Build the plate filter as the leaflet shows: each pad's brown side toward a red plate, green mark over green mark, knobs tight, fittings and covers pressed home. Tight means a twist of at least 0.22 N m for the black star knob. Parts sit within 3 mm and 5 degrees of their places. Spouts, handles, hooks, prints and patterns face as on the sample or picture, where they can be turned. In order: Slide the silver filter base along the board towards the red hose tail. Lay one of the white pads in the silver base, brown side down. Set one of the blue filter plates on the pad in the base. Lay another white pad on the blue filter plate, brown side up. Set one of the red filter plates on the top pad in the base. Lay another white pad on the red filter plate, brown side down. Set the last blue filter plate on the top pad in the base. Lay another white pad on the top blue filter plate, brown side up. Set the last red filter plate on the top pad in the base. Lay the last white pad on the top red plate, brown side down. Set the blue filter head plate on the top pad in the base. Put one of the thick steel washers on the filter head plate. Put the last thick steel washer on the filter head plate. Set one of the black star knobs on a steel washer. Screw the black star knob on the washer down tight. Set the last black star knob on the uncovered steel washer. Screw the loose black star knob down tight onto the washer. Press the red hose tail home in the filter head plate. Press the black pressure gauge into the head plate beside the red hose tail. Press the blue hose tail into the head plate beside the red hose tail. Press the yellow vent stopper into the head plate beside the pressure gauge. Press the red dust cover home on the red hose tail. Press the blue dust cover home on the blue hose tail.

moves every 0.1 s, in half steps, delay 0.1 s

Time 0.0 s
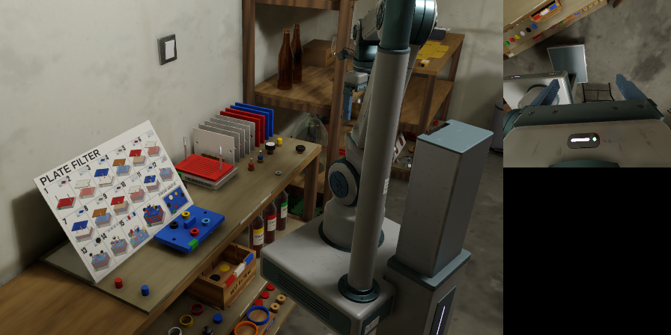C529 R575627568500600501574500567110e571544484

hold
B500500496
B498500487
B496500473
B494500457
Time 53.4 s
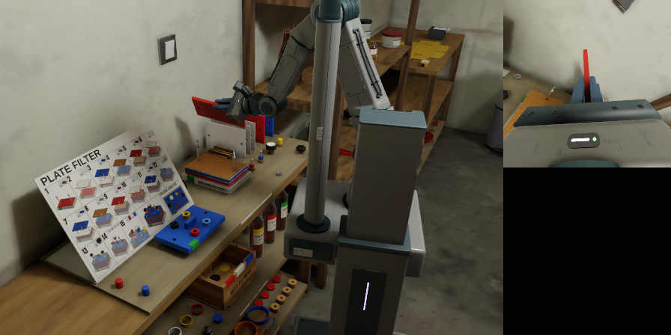C529 R464640614422521559531432566009e545553550

R480534445535514481500e434522462
R481534449533514480500
R482538453531516478500
R483542458529516477500
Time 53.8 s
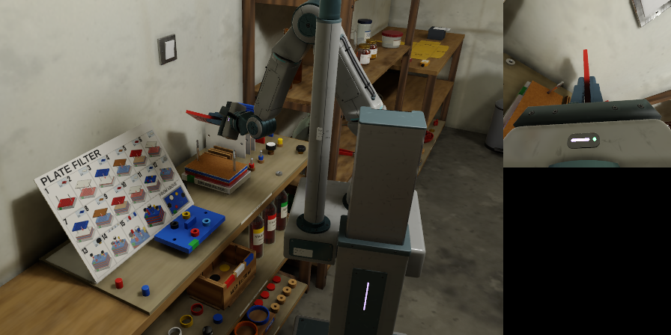C529 R460647604432517571526415545009e532558543

R486546463529516477500
R488548470527516477500
R490550476525516478500
R492548483523514479500
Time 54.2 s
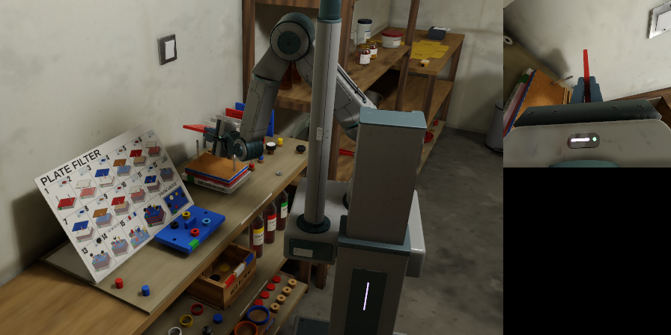C529 R458657597443513581516405526009e518567536

R497538489517510484500
R498522493511506491500
R499510498
R500502500
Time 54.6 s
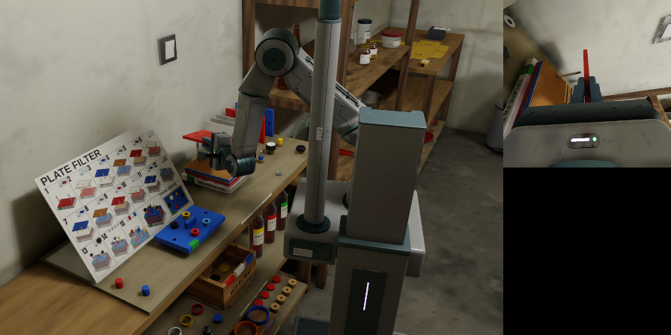C529 R457663595448510585510402517009e511574533

R500500500501500498500
R502498501
hold
hold
hold
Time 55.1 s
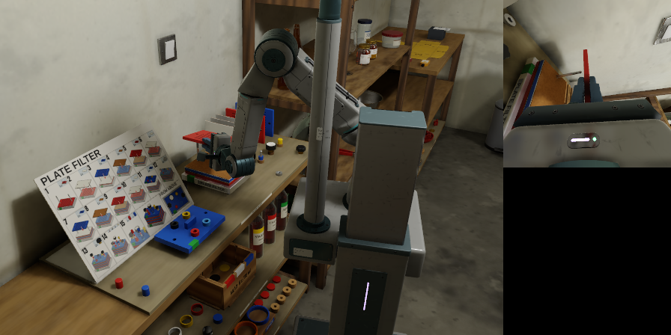C529 R457663596448510585509402517009e511574533

hold
R500506500501502502500
R500514500
R499522498
R501522498500500500500
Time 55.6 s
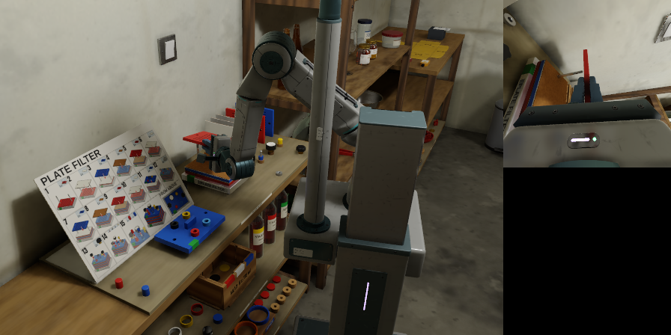C529 R457665596449509585510402517009e509576533

R500524500
R502526501
R500538500
R501548498
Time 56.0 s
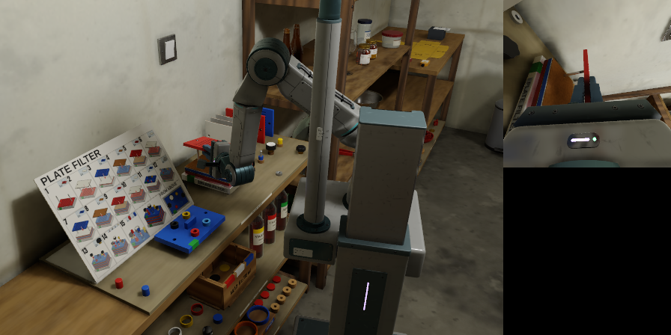C529 R457671596449510585510402517009e506581534

R501554498
R501552498
R500538500
R500526500
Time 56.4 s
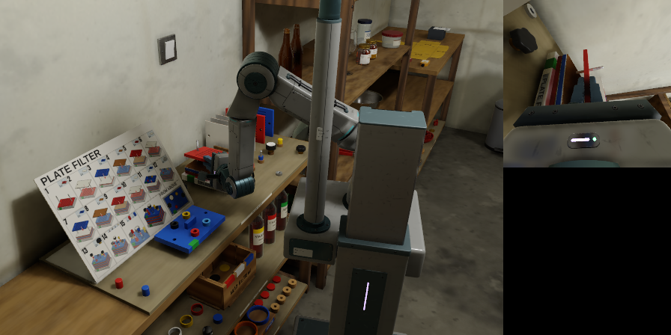C529 R457681596449510585510402517009e499590535

hold
R501504498499500502510
R501500498499500502509
R501500498500500500500
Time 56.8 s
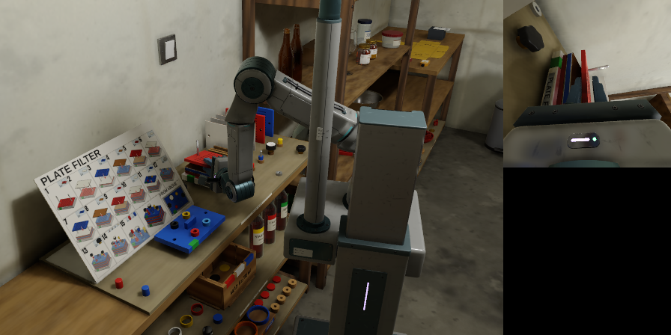C529 R457683595448510585511402518019e499591535

hold
R501498502
hold
hold
hold
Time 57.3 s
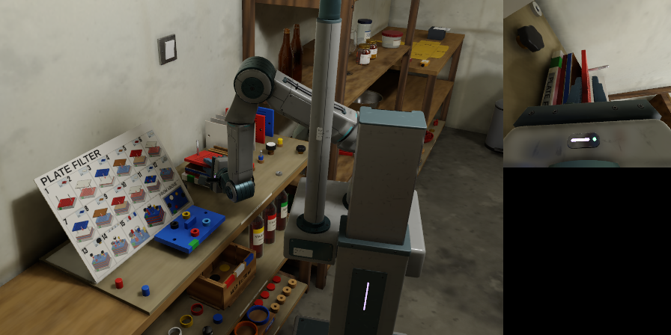C529 R457683596448510585511402518019e499591535

R500498485
R502494471
R502492457
R502488455499500502500
R507482467496498505500
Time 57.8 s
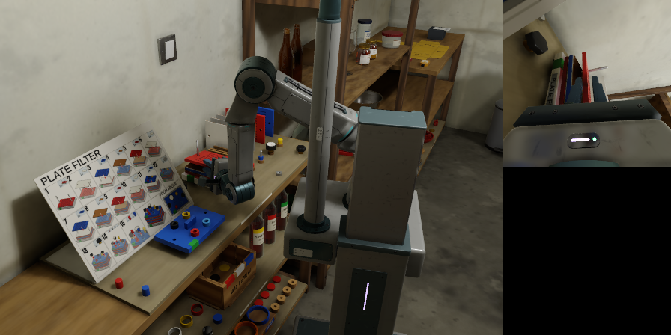C529 R457682590448510585511402518018e499589531

R513472483491494510500
R523462498484490518500
R529454506479486523500
R529452515476484526500
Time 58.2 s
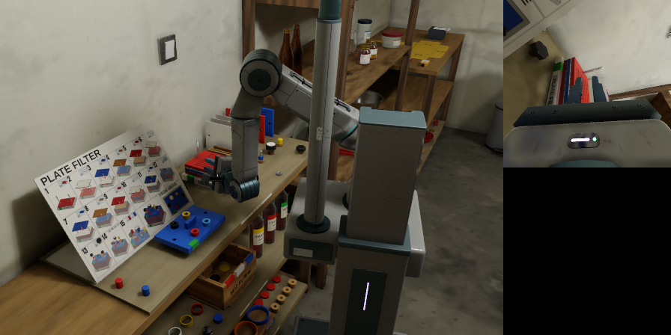C529 R460676587443511582518405526018e505581533

R528456525474484526500
R526462534472484525500
R524468540470486525500
R522470546470486525500
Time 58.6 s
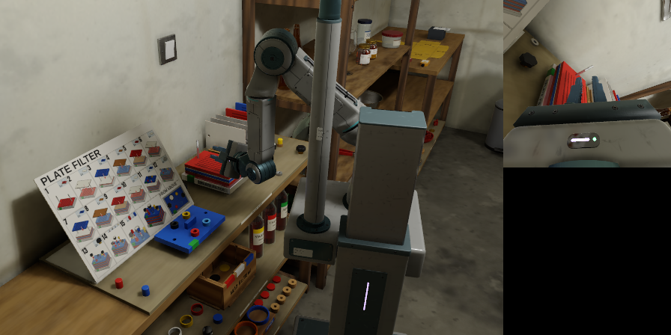C529 R466667592433514572530416545018e515571542

R521472552468486524500
R521476558467486522500
R520478562467488522500
R518480568467488520500
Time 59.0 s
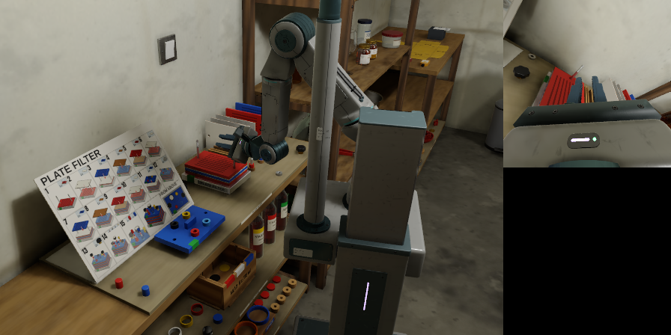C529 R470662603424518562537434565018e526565554

R517482573465490519500
R518486582464492517500
R518490588462494516500
R518494597461496514500e542502551
